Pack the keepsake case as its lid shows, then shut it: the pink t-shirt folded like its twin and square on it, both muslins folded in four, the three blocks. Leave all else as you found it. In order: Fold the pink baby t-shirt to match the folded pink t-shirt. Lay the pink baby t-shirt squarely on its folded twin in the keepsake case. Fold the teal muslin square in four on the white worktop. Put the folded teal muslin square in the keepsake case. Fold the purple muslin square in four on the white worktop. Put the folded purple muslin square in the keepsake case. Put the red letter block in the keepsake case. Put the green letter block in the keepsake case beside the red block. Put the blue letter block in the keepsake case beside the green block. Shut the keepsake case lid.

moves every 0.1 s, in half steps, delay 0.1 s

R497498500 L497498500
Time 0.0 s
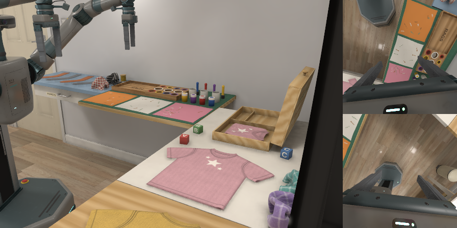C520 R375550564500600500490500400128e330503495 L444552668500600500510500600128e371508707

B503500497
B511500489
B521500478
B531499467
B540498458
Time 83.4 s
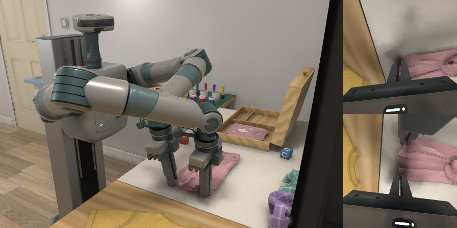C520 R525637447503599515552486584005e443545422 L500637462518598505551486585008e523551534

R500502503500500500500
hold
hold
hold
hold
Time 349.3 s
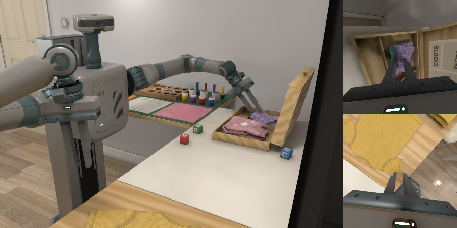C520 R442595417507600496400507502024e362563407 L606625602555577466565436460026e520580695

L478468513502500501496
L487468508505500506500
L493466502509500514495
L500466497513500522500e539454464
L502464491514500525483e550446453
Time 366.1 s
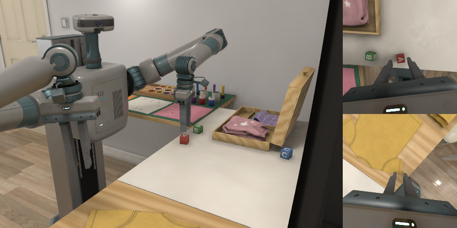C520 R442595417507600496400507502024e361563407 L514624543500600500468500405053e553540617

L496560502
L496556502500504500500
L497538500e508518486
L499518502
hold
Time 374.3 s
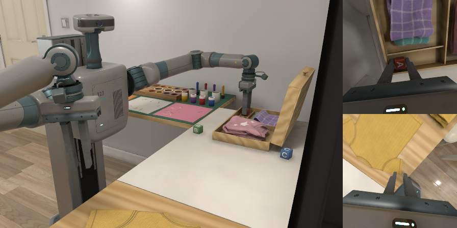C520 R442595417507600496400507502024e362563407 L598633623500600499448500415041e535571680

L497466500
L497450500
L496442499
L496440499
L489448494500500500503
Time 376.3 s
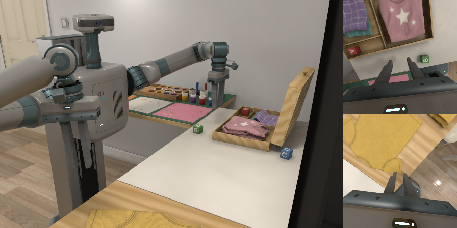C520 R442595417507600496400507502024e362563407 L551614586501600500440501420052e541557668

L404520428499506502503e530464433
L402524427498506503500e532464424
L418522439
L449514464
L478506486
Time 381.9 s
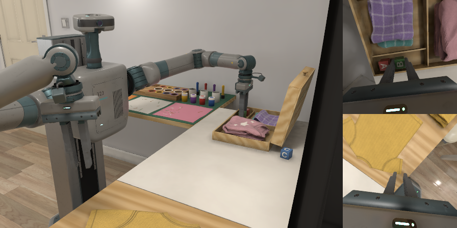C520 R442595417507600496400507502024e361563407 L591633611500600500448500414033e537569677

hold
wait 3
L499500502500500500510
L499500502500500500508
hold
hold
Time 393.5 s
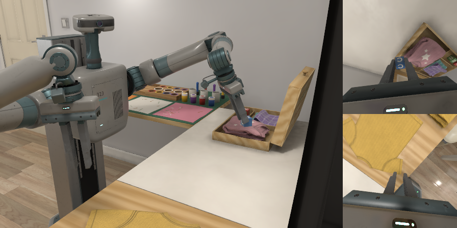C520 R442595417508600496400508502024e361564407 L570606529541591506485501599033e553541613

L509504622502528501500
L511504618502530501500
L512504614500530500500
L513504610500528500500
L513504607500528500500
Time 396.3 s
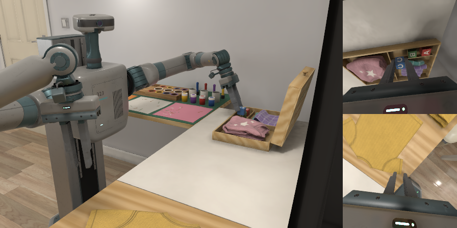C520 R442595417508600495400508502024e361564407 L584621600535591479552500586033e526575690

hold
L499516502
L499532502
L499542502
L499538502
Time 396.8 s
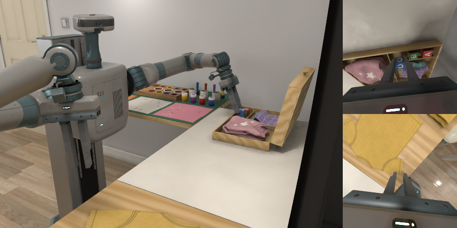C520 R442595417508600495400508502024e361564407 L584625600535591479552500586033e525576691

L497530500
L497524500
L499518502
L499514502
hold
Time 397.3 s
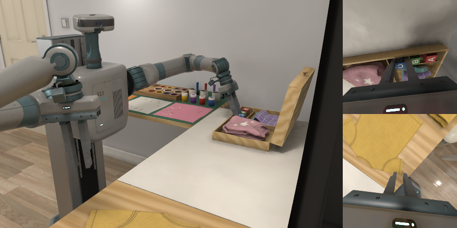C520 R442595417508600495400508502024e361564407 L584631600535591479552500586033e525578691

hold
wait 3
L498500499500500500510
L498500499500500500508
hold
hold
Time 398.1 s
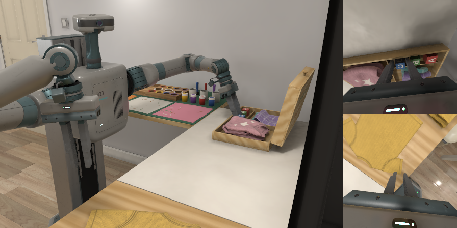C520 R442595417508600495400508502024e361564407 L584631600535591479552500586041e525578691

L498488503
L495474504
L494452505
L490430507
L491430506
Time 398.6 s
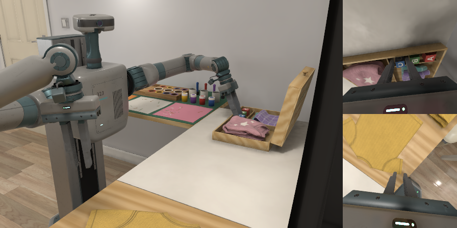C520 R442595417508600495400508502024e361563407 L583626600535591479552500586041e525577691

L492452504
hold
hold
hold
L500480497498486503500e510480487
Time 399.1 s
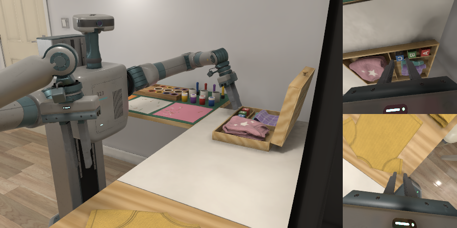C520 R442595417508600495400508502024e361564407 L582619601535591479552500586041e525576691

L500462493498470506503e522468477
L503446490497458508500
L501444488496454509500
L503446490496454509500
L506448489494454508500
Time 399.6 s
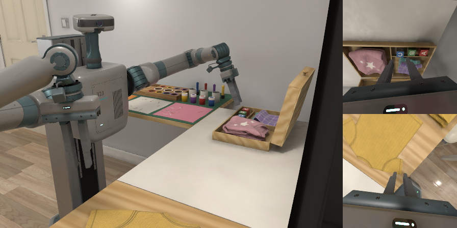C520 R442595417508600495400508502024e361563407 L583610599535593485529504596044e530568685

L505452486491456508500
L508452486487456508500
L508454486484458508500
L508456486484458508503
L509456484484458508500
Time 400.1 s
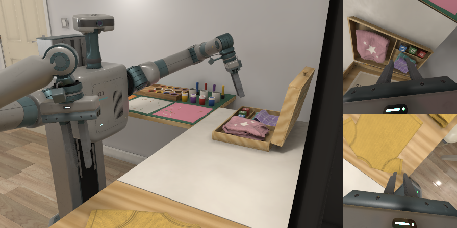C520 R442595417508600495400508502024e361564407 L584600596533594489496513599045e534562679

L510458483484458508500e512472477
L513460482484458508500e511474478
L513460482482460507500e510472477
L516460482482460507500
L516460482482460507500
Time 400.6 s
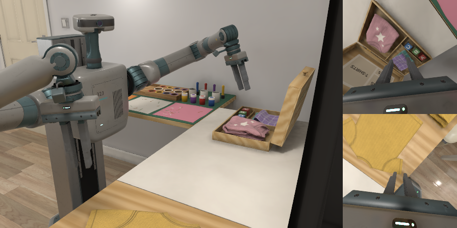C520 R442595417508600495400508502024e361564407 L587591592531594487464524590047e537557674

L517460480484458508500
L517462480484458508503
L517462480482458507500
L517462480482458507500
L517462480482460507500
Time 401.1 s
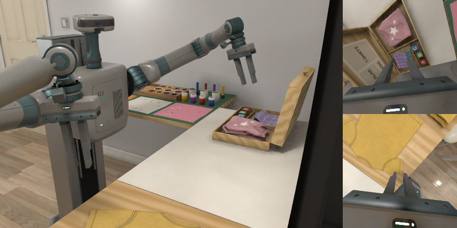C520 R442595417508600495400508502024e361564407 L591583588529594485437531571050e539552669

L519464482484460508500
L519464482485460506500
L519464482485458506500e506474475
L519462482484458505500e505472474
L519462482484460505500
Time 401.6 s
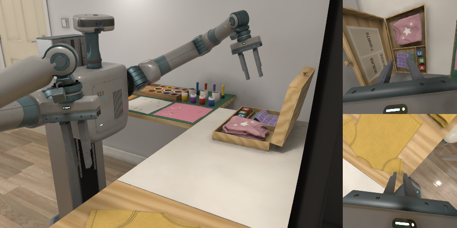C520 R442595417508600495400508502024e361563407 L596576583529594483417534544050e541547663

L520462483484460505500
L520462483484460505500
L522462484484460505500
L520462483485460506503
L522464481485460506500
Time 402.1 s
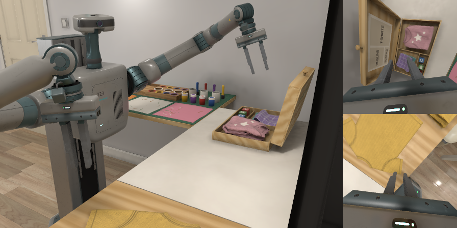C520 R442595417508600495400508502024e361564407 L600568579530593480406533513051e542542658

L522464481485460506500
L524464481485460504500
L524464481485460504500
L524464481485460504500
L527466480484462505500e504474465
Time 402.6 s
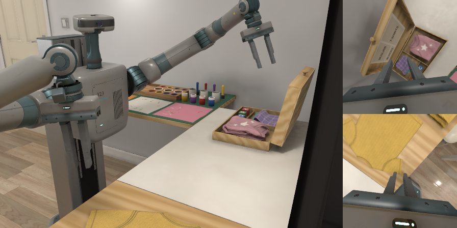C520 R442595417508600495400508502024e361564407 L606560575532592479406528480053e543538651

L528468479484462505500
L531470478485460506500
L532472477485460506500
L534474475484460505503
L536476475482460504500
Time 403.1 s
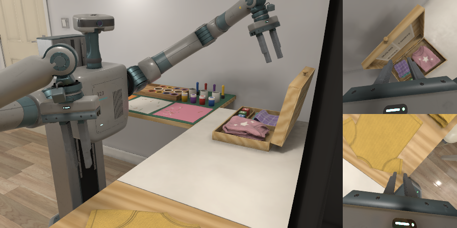C520 R442595417508600495400508502024e361564407 L613554570533592479415519450054e544533642

L540476473482458504500
L546478469481456506500
L547480470482458504500
L534488478486472502500
L517492490493486500500
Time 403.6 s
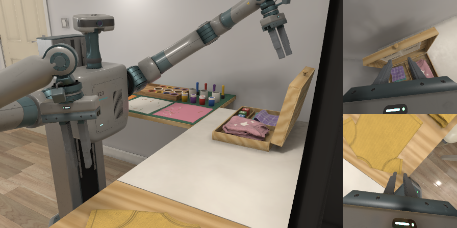C520 R442595417508600495400508502024e361564407 L622549563536590477435508425056e546530631

hold
hold
hold
hold
L518494489493486502500
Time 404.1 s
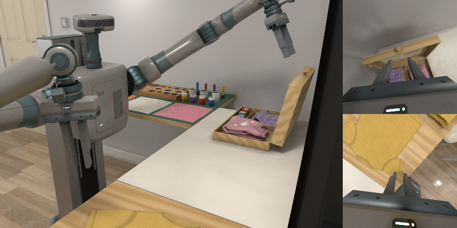C520 R442595417508600495400508502024e361564407 L624549562537590477437506422056e546530631

L535490476488474503500
L532490477488474503500
hold
L506496499
hold
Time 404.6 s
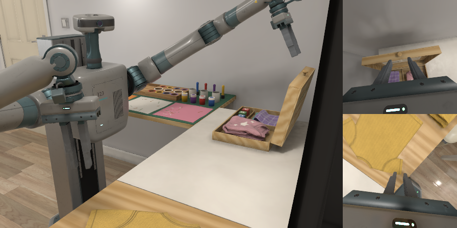C520 R442595417508600496400508502024e361564407 L629548559539589476448500415056e547529624

hold
hold
L510520493500500500496
L522538487500500500491
L531552486
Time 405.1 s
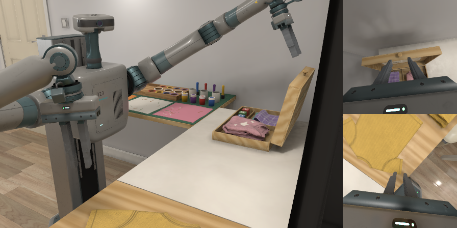C520 R442595417508600495400508502024e361564407 L630550558539589476448500415047e547530623

L531552486500500500495
L527546488
L521538488
L517532490
L513530492
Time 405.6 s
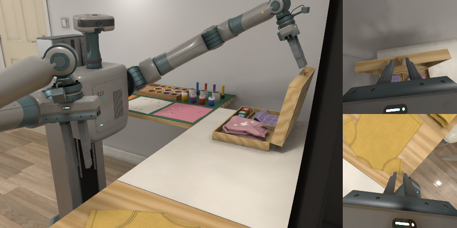C520 R442595417508600495400508502024e361564407 L636560554539589477448500415042e550535620

L512526494
L509522494498500499500
L507518498
L503514500
L502508501
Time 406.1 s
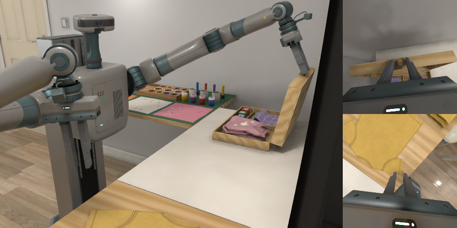C520 R442595417508600495400508502024e361564407 L639566553539589476448500415042e552538620

hold
hold
hold
L497498500500500500494
hold
L497498500500500500494
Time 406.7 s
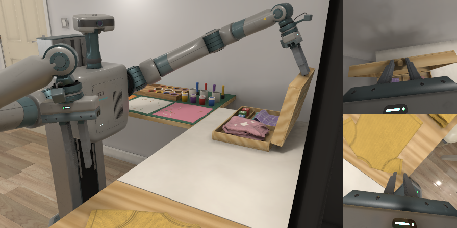C520 R442595417508600495400508502024e361564407 L639566553539589476448500415036e552538620

hold
L499498502500500500494
hold
L499498502500500500494
hold
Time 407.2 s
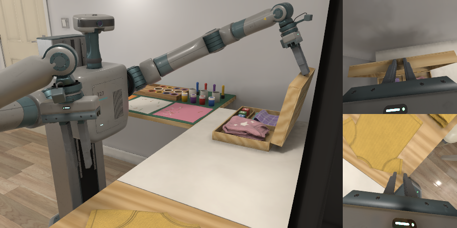C520 R442595417508600495400508502024e361564407 L639566552539589476448500415022e552538619

hold
hold
L498498503500500500494
hold
L496498505
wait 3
L490496510
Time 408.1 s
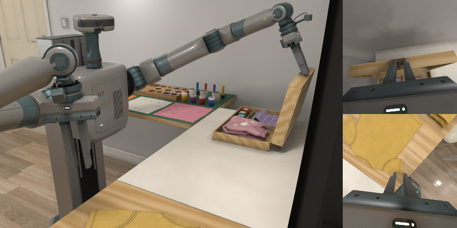C520 R442595417508600495400508502024e361564407 L639566553539589476448500415021e552538620

L482494514
L474492518
L472492521e493492530
L469492522
L468492523502500501500
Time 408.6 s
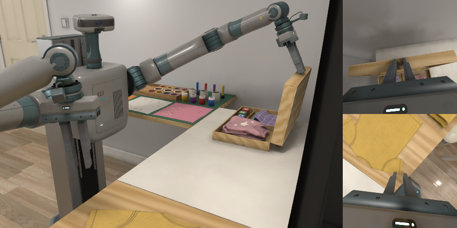C520 R442595417508600496400508502024e361564407 L634565555539589476448500415022e550537626

L466492525
L464494525
L462494527500500503500
L461496528
L460496527
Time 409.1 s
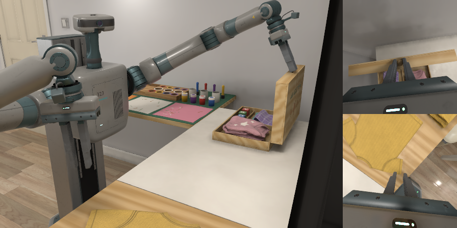C520 R442595417508600496400508502024e361564407 L626564560538589477448500415022e549537635

L458498529
L457498530502500501500
L456500532
L453502532
L453504532502500501500
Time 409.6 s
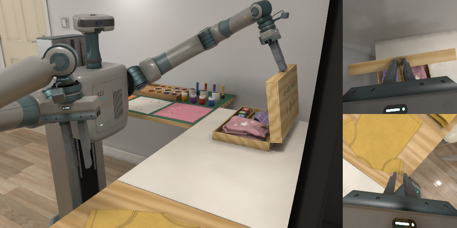C520 R442595417508600496400508502024e361564407 L617564565538590477448500415022e546538644

L453504532
L453506532500500503500
L453508532e485504536
L453510532
L456510532502500501500
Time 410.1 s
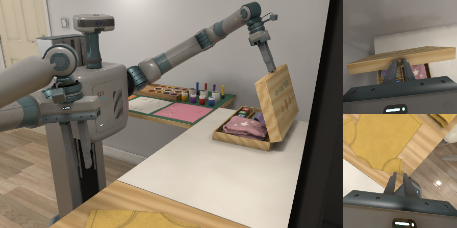C520 R442595417508600496400508502024e361564407 L608567571537590477448499415022e543540654

L456512532
L456514532503500502500
L458514529
L469508522
hold
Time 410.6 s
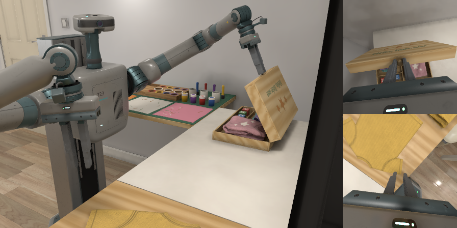C520 R442595417508600496400508502024e361564407 L599571576536591478448500415022e540543661

hold
hold
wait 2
L484502511
L472510521
L461518526
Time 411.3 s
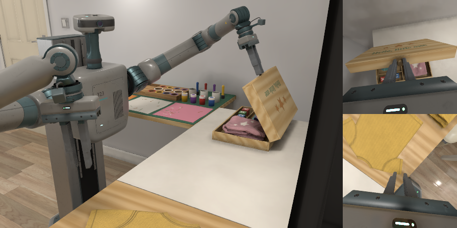C520 R442595417508600495400508502024e361564407 L598572577536591478448500415022e540545664

L458522529500500503500
L457526528
L457528528
L457530528502500501500
L458532526
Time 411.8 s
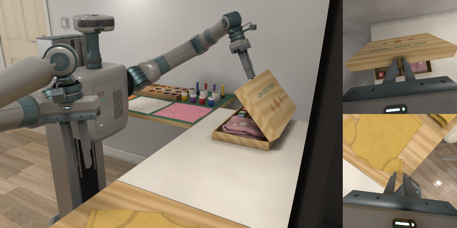C520 R442595417508600496400508502024e361564407 L589578583535591478448500415022e537550671

L460534527502500501500e484520531
L461536526
L462538524500500503500
L462542524502500504500
L463544522
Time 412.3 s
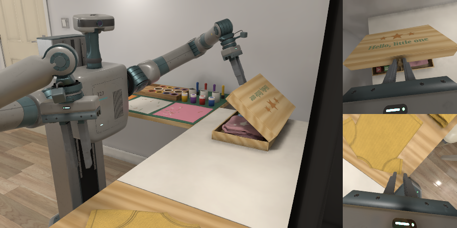C520 R442595417508600495400508502024e361564407 L581586587534591479448500415022e533556678

L466544522
L467544520
L470546520
L471548518502500504500
L472548517
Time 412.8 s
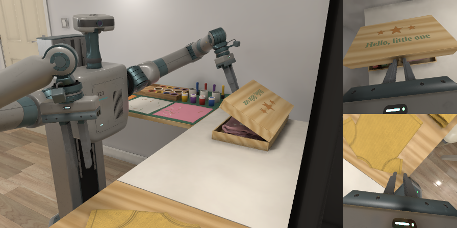C520 R442595417508600496400508502024e361564407 L575597591534592479448500415022e530563684

L476546515
L479546514
L480544513
L482546511
L484542511502500504500
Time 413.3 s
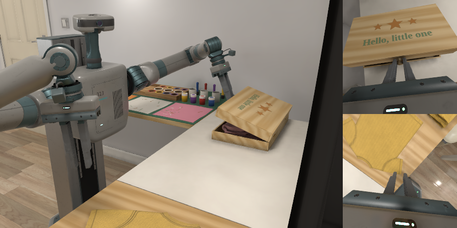C520 R442595417508600495400508502024e361564407 L570607594533592480448500415022e528568687

L487540508
L490536507
L491532506
L491526506
L494522505
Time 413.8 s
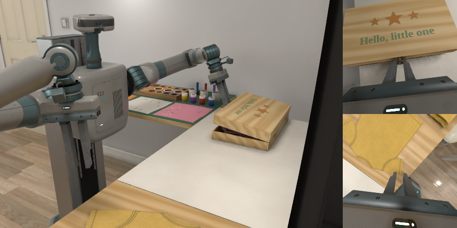C520 R442595417508600495400508502024e361564407 L568616595532593481448500414022e527571689

L495512504
hold
hold
hold
L496504502
